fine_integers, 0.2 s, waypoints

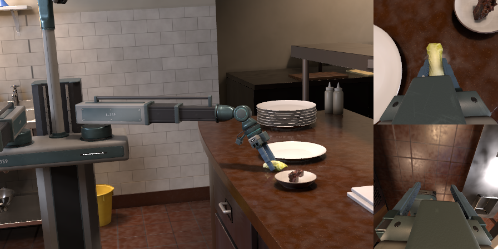R 793 -169 902, 0 0 -100, 0 -100 0, 80. L 404 851 938, 34 41 -85, 77 -64 0, 32. Camera 2242 264 1521, -97 13 -21, 15 99 -5
79341,-16940,90219,31406,-2,-35,8000,40357,85094,93848,-25459,-11936,-7351,3196

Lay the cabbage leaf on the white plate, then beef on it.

79339,-16940,90267,31415,-1,-16,8000,40401,85048,93947,-25436,-11942,-7455,3156
